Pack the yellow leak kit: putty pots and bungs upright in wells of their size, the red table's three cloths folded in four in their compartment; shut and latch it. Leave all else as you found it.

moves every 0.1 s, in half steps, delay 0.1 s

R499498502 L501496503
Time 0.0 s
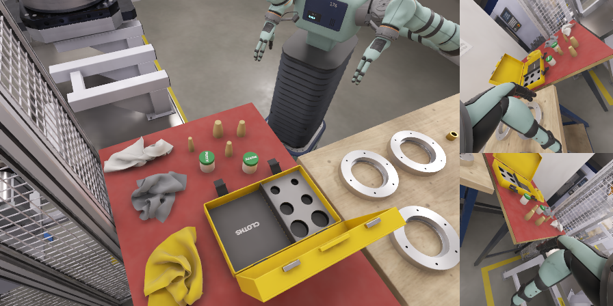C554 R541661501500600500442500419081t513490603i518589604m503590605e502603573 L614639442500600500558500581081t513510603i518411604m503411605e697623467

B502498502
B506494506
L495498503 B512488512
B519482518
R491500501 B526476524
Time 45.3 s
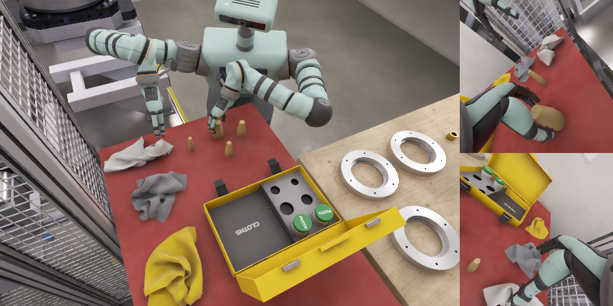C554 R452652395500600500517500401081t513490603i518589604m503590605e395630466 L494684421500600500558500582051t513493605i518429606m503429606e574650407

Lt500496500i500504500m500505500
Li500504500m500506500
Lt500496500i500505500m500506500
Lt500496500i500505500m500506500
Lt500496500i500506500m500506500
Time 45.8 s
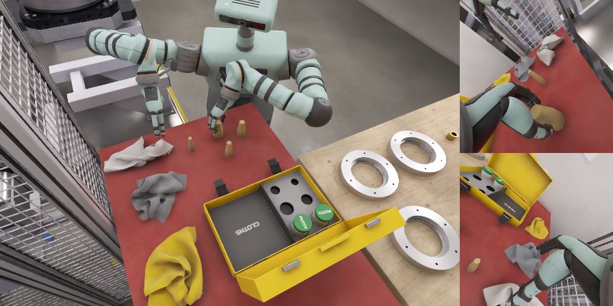C554 R452652395500600500517500401081t513490603i518589604m503590605e395630466 L494684421500600500558500582039t513488605i518436606m503438606e574650407

Lt499496500i500506500m500506500
Lt499496500i500506500m500506500
Lt500495500i500506500m500506500
Lt500495500i500506500m500506500
Lt500495500i500506500m500506500
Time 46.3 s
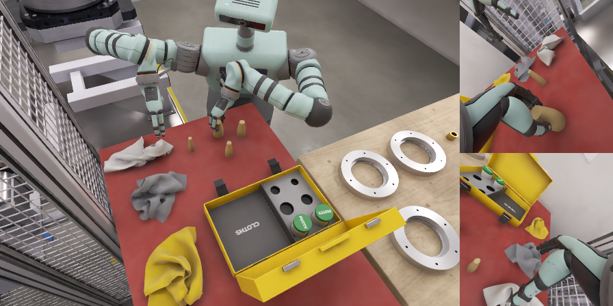C554 R452652395500600500517500401081t513490603i518589604m503590605e395630466 L494684421500600500558500582026t513483605i518444606m503446606e574650407

Lt500497499i500503499m500502499
Lt501492498i499504498m500502498
Lt501488497i499506498m500503498
Lt501487497i499507498
Li500508498m500504499
hold
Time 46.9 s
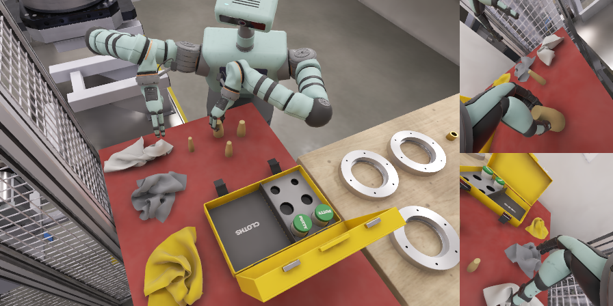C554 R452652395500600500517500401081t513490603i518589604m503590605e395630466 L494684421500600500558500582023t513481604i518445606m503447606e574650407

Lm501505498
hold
hold
L501484503e498500499
L501468503e497488501
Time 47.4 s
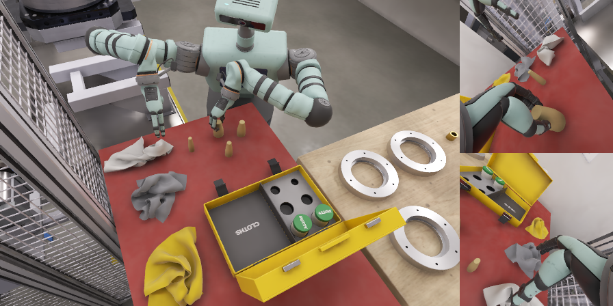C554 R452652395500600500517500401081t513490603i518589604m503590605e395630466 L494684422500600500558500582023t513482604i518445606m504447606e574650407

L501450503e501470504
L503436503e504458508
L504426499e505454510
L509424492e512458510
L524442472500498500500e526484504
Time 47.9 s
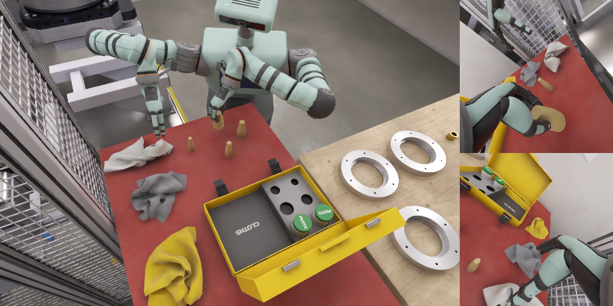C554 R452652395500600500517500401081t513490603i518589604m503590605e395630466 L495668421500600500558500582023t513482604i518445606m504447606e575638410

L537464451e541514496
L545484439500498500500
L548494436
L548498436500498500500
L547498437500496500500e539542498
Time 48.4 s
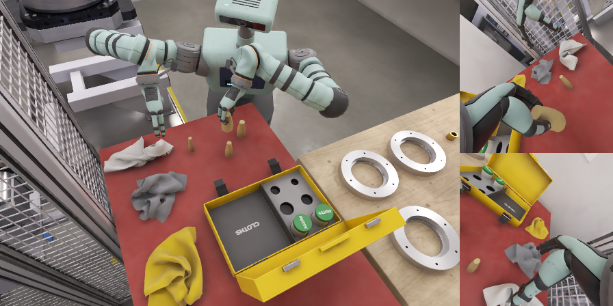C554 R452653395500600500517500401081t513490603i518589604m503590605e395630466 L505662406500600500557500582023t513482604i518445606m504447606e588644409

L547500437
L548500436498498499500
L548498436498498499500
L548498436
L547498437498498499500e520534502
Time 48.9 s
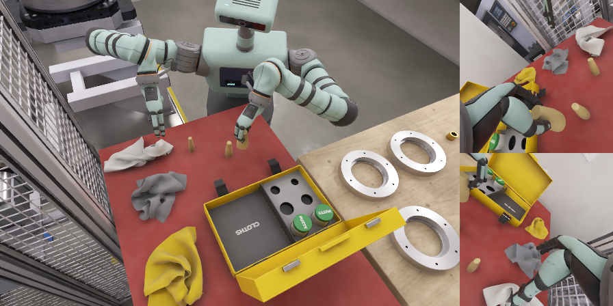C554 R452652395500600500517500401081t513490603i518589604m503590605e394630466 L517662388500600500555500584023t513482604i518445606m504447606e597653410

L547498437498496499500e516534503
L548498436
L548498436500498500500
L547498437500498500500
L547498437498496499500
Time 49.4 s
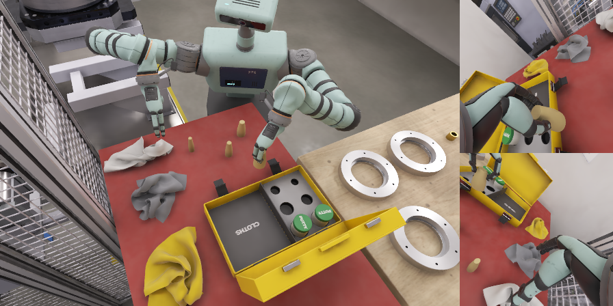C554 R452652395500600500517500401081t513490603i518589604m503590605e394630466 L530662369500600501553499585023t513482604i518445606m504447606e601659410

L547498437
L545498437e490516497
L545498437498498499500
L545500437498496499500
L541512444
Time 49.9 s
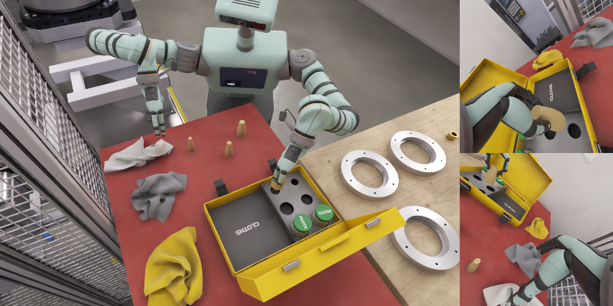C554 R452652395500600500517500401081t513490603i518589604m503590605e394630466 L543663351500600501551499586023t513482604i518445606m504447606e600661410

L534528454
L521540473
L506546494
L501538503
L501526504
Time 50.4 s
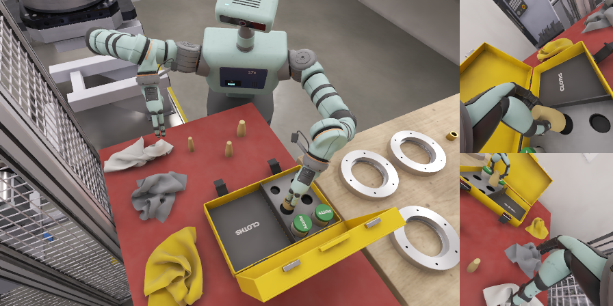C554 R452652395500600500517500401081t513490603i518589604m503590605e394630466 L549673342501600500551500586023t513482604i518445605m504447606e601668411

L501512503
hold
hold
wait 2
L501496504
L499496504
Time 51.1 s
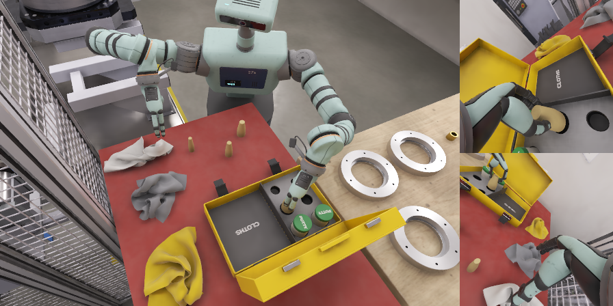C554 R452652395500600500517500401081t513490603i518589604m503590605e394630466 L549676342501600500550500586023t513482604i518445605m504447606e601669411

hold
L501496504
hold
hold
L501500503
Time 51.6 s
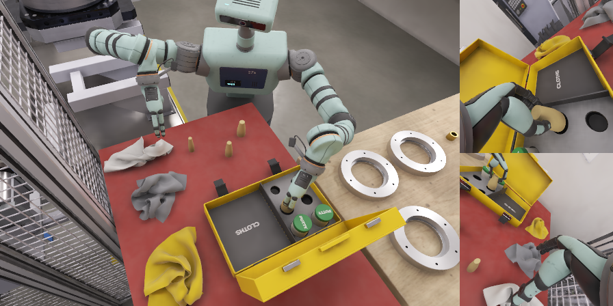C554 R452652395500600500517500401081t513490603i518589604m503590605e394630466 L549676342501600500550500586023t513482604i518445606m504447606e601669411

L503504503
L503508503
L501510503
L501512503
L501512503
